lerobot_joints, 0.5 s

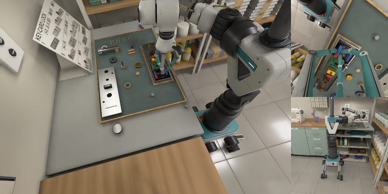R joints 109 56 -74 130 -74 105 -104, 375 -172 909, 0 -2 -100, 100 -1 0, 12, tips 0 -16 200, 8 7 198, -7 7 198. Torso joints 189. Base. Camera 553 309 1466, -7 -53 -84, -97 24 -7
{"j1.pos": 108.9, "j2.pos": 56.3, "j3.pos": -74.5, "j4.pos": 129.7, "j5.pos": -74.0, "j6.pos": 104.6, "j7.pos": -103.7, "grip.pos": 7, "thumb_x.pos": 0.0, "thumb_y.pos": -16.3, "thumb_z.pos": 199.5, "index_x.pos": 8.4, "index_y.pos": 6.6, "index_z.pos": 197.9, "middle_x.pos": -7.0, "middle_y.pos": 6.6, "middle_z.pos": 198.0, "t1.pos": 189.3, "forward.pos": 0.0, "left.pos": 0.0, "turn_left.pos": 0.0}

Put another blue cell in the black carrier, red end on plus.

{"j1.pos": 115.7, "j2.pos": 52.2, "j3.pos": -82.8, "j4.pos": 129.2, "j5.pos": -73.9, "j6.pos": 104.4, "j7.pos": -100.9, "grip.pos": 0, "thumb_x.pos": 0.0, "thumb_y.pos": -10.2, "thumb_z.pos": 197.9, "index_x.pos": 6.5, "index_y.pos": 2.9, "index_z.pos": 196.9, "middle_x.pos": -5.5, "middle_y.pos": 1.2, "middle_z.pos": 196.8, "t1.pos": 188.2, "forward.pos": 0.0, "left.pos": 0.1, "turn_left.pos": 0.0}
